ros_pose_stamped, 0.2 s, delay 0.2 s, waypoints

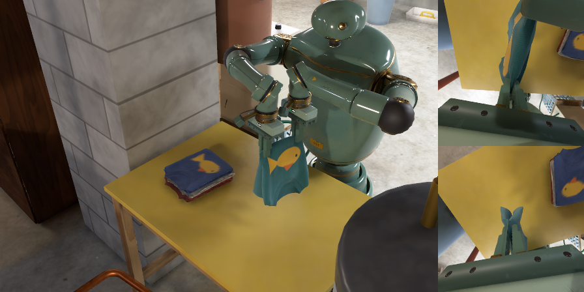R 528 83 275, 0 -1 -100, -9 -100 1, 7. L 398 95 274, -1 0 -100, -9 -100 0, 6. Base. Camera 1352 867 1098, -52 -63 -58, -76 65 -3
right_pose: {position: {x: 0.5284, y: 0.0832, z: 0.2753}, orientation: {x: 0.999, y: -0.045, z: 0.000, w: 0.006}}
right_gripper: {position: 0.0071}
left_pose: {position: {x: 0.3978, y: 0.0954, z: 0.2743}, orientation: {x: 0.999, y: -0.045, z: -0.004, w: 0.002}}
left_gripper: {position: 0.0065}
base: {forward: 0.0000, left: 0.0000, turn_left: 0.000}

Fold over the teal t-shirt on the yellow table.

right_pose: {position: {x: 0.5274, y: 0.0833, z: 0.2749}, orientation: {x: 0.999, y: -0.046, z: 0.000, w: 0.006}}
right_gripper: {position: 0.0047}
left_pose: {position: {x: 0.3973, y: 0.0959, z: 0.2740}, orientation: {x: 0.999, y: -0.046, z: -0.004, w: 0.001}}
left_gripper: {position: 0.0048}
